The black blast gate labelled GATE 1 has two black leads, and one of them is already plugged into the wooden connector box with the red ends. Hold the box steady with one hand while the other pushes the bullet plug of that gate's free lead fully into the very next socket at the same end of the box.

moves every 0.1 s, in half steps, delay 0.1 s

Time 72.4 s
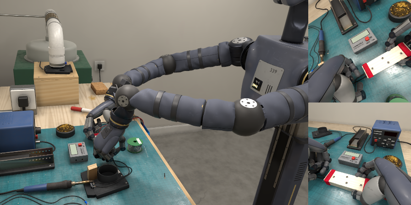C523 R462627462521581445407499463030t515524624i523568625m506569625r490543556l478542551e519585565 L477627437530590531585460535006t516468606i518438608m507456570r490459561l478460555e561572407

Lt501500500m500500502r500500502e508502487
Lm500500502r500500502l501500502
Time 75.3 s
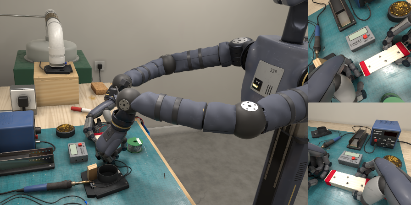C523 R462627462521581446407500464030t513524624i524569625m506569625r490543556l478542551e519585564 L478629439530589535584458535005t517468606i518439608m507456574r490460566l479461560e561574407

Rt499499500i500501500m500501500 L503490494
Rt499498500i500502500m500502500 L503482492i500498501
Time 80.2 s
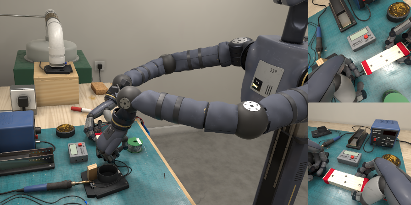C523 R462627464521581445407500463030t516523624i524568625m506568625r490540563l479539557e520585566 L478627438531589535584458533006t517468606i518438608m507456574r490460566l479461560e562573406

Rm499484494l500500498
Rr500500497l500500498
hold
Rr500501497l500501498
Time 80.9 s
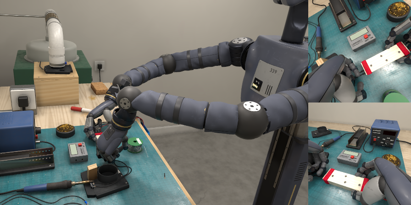C523 R462627464521581445407500463030t516523624i524568625m506568625r490541558l478540553e520585566 L478627438531589535584458533006t517468606i518438608m507456574r490460566l479461560e562573406

hold
hold
Rr500502499 L500508502500502500500
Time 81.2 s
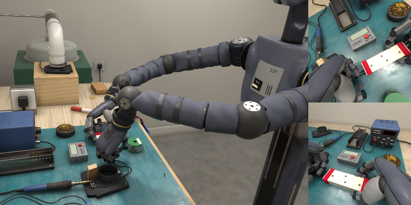C523 R462627464521581445407500463030t516523624i524568625m506568625r490542556l478541551e520585566 L478627438531589535584458533006t517468606i518438608m507456574r490460566l479461560e562573406

L500514502
L498514502500502500500
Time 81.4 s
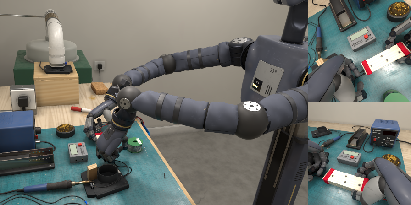C523 R462627464521581445407500463030t516523624i524568625m506568625r490543556l478541551e520585566 L479628438531589534585458533006t517468606i518438608m507456574r490460566l479461560e562574406

L498508502
L497506506
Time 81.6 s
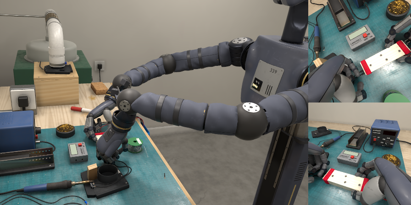C523 R462627464521581445407500463030t516523624i524568625m506568625r490543555l478541551e520585566 L478629438531589534585458532005t517468606i518439607m507456574r490460566l479461560e562574407

R500506498 L497504510
R501506496 L496502514
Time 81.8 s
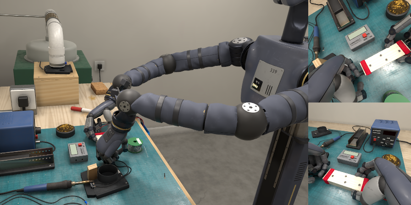C523 R462627464521581445407500463030t516523624i524568625m506568625r490543555l478541551e520585566 L478630439531589534585458532005t517468606i518440607m507456574r490460566l479461560e562574407

R503506494 L496500516
R503508492 L494500517i499498502
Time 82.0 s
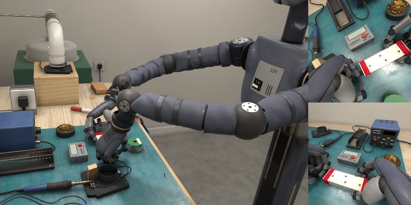C523 R462627463521581445407500464030t515523624i524568625m506568625r490543555l478541551e520585566 L478629439531589534585458533005t517468606i518439607m507456574r490460566l479461560e561574408

R504508488 L493500521
R506508487 L493500525
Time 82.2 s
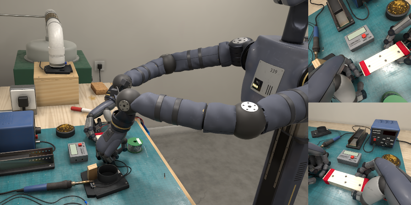C523 R462627463521581445407500464030t515523624i524568625m506568625r490543555l478541551e519585565 L478629439531589534584458534005t517468606i518439607m507456574r490460566l479461560e561574408

R506508485 L492502529
R506508483 L492502533i499498502
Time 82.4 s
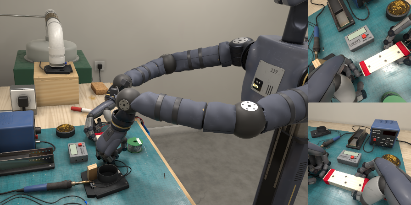C523 R462627463521581446407500464030t514523624i524568625m506568625r490543555l478541551e519585565 L478629439531589534584458534005t517468606i518439607m507456574r490460566l479461560e561574409

R509508479 L491502535
Li499497502
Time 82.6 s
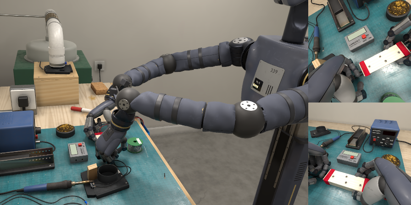C523 R462627463521581446407500464030t513523624i524568625m505568625r490543555l478541551e519585565 L477629440530589534584458535005t517468606i518439607m507456574r490460566l479461560e561574409

L494502533
hold
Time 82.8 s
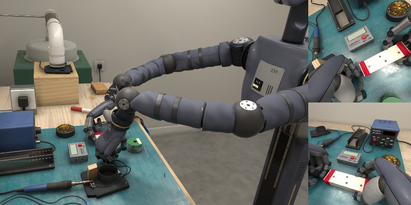C523 R462627463520582446406500465030t512523624i524568625m505568625r490543555l478541551e519584565 L477629440530589534584458535005t517468606i518439608m507456574r490460566l479461560e561574409

hold
R508508485 L495502524
R505506491 L496502514
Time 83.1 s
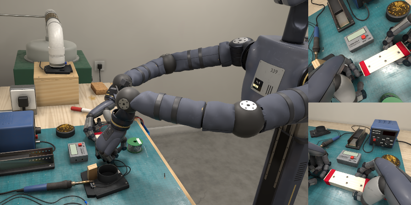C523 R462627463521582446407500464030t512523624i524568625m505568625r490543555l478541551e519584565 L477629440530589534584458535005t517468606i518438608m507456574r490460566l479461560e561574409

R503504494 L499502506
R500504498t504526492i498487496m500487495 L500500498
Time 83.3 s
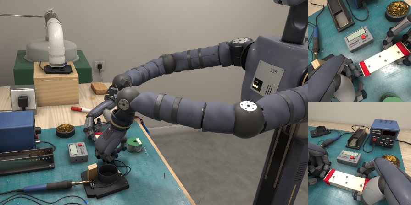C523 R462627463521581446407500464030t513523624i524568625m506568625r490543556l478541551e519585565 L477629440531589534584458534005t517468606i518439608m507456574r490460566l479461560e561574408

R500502498t501509498i499495499m500496499 L501496496e499488496
R500502498t499499500i500501500m500501500 L501490494e501486494
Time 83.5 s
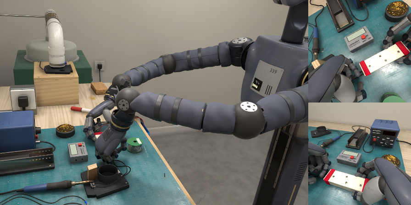C523 R462627464521581446407500464031t513523624i524568625m506568625r490543556l478541551e519585565 L477629439531589534585458533006t517468606i518438609m507456574r490460566l479461560e561573408

Rt499498500i500502500m500502500 L503480494i500498501
Rt499497500i500503500m500503500 L503474492i500499500
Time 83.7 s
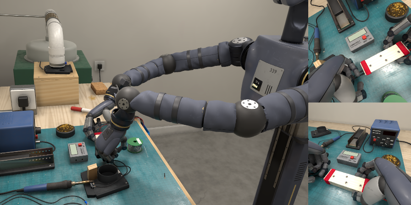C523 R461627463521581445407500463033t513521624i524569626m506569625r490543556l478541551e520585565 L478628439531589534585458532006t517468606i517437609m507456574r490460566l479461560e561572407

R500492500t499497500i500504500m500504500 L504466488i500501499
R500480502t501490500i500511500m500511500r500498504l500500503 L504462488i500502499
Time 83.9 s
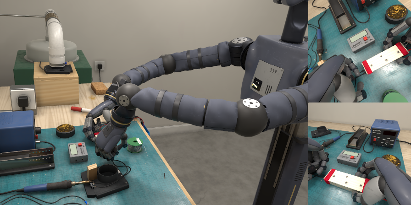C523 R462627463522581446407500463037t512519624i524572626m506572625r490543556l478541551e519584565 L478623438531589534585458532007t517468606i518436609m507456574r490460566l479461560e562570406

R497466508t502492500l500499503 L506460489i500502499
R494456513t502495500r500498507l501498506 L505458491
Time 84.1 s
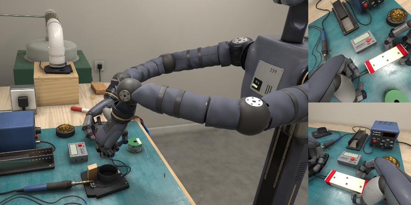C523 R461625464522581446407500463048t513514624i524577626m506577625r490542558l478541552e519584565 L478620437531589534585458532006t517468606i518437609m507456574r490460566l479461560e562569405

R491448523l500499504 L503462490
R490446531t501500500r500500502l500500503 L503470492
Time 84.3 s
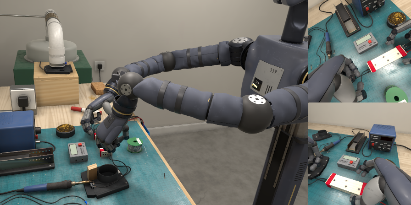C523 R460618466521581445407500463054t514512624i524581626m506581625r490541562l478539556e519581568 L479614435531589534585458532006t517468606i518438608m507456574r490460566l479461560e562566403

R490452531m501500500r500500502l500500502 L503476494
R490462529r500500502 L503482496
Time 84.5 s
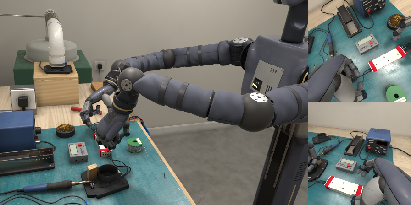C523 R459612470521581446407500464054t515512624i524581626m506581625r490541563l478540557e519578570 L479612435531589534585458532006t517468606i518438608m507456574r490460566l479461560e563565403

R491470523r500499503 L502492498
R492480517r500500502l501500501 L500498500
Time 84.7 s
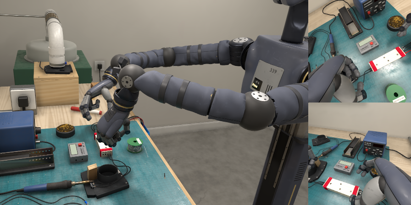C523 R458609472521581445407500463054t515512624i524581626m507581625r490541564l478540558e519578571 L479611434531589534585458532006t517468606i518438608m507456574r490460566l479461560e563565402

R495490509r500500501 L500500500
hold
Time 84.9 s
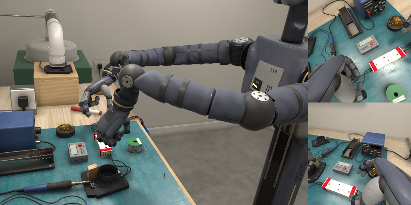C523 R457608474521581445407500463054t515512624i524581626m507581625r490541566l479539559e519577572 L479610434531589534585458532006t517468606i518438608m507456574r490460566l479461560e563564403

hold
hold
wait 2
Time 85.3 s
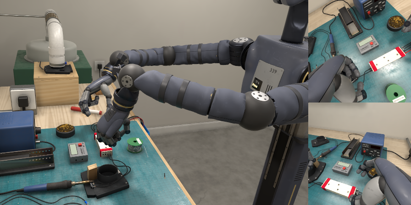C523 R457608474522581445407500463054t515512624i524581626m507581625r490541566l479540559e519577572 L479611434531589534585458532006t517468606i518438608m507456574r490460566l479461560e563564402

hold
hold
L502500500
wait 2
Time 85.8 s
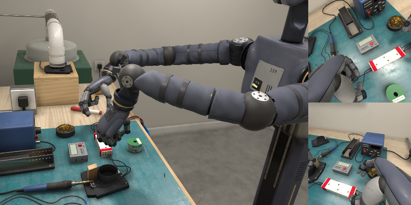C523 R457608474522581445407500463054t515512624i524581626m507581625r490541566l479540559e519577572 L480611434531589534585458532006t517468606i518438608m507456574r490460566l479461560e563565402

hold
hold
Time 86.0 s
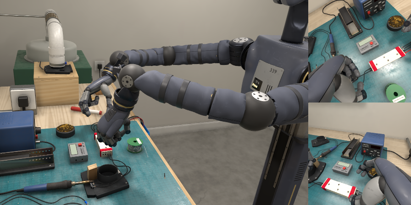C523 R457608474522581445407500463054t515512624i524581626m507581625r490541566l479540559e519577572 L480611434531589534585458532006t517468606i518438608m507456574r490460566l479461560e563565402

hold
hold
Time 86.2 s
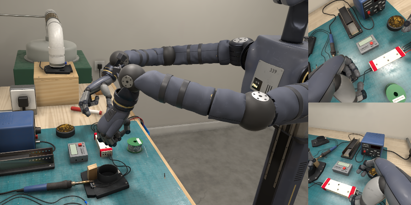C523 R457608474522581445407500463054t515512624i524581626m507581625r490541566l479540559e519577572 L480611434531589534585458532006t517468606i518438608m507456574r490460566l479461560e563565402

hold
hold
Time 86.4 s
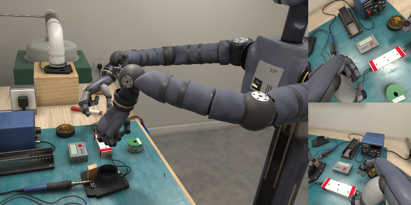C523 R457608474522581445407500463054t515512624i524581626m507581625r490541566l479540559e519577572 L480611434531589534585458532006t517468606i518438608m507456574r490460566l479461560e563565402

hold
